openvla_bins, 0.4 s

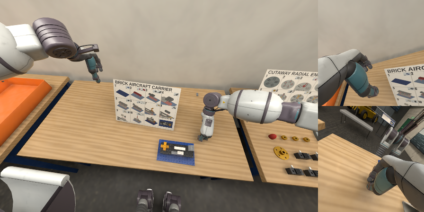R 280 189 726, 1 58 82, -31 78 -55, 3, tips 22 46 153, 30 69 154, 6 70 155. L -321 -170 592, 0 58 81, 24 79 -56, 69, tips 21 -13 153, 30 -103 155, 6 -102 154. Base. Camera 734, 0 -58 -81

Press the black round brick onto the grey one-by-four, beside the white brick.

101 115 83 127 125 128 0 128 128 128 128 127 128 128 127 128 128 128 128 128 128 128 146 128 128 128 128 128 128 128 128 128 128 128 128
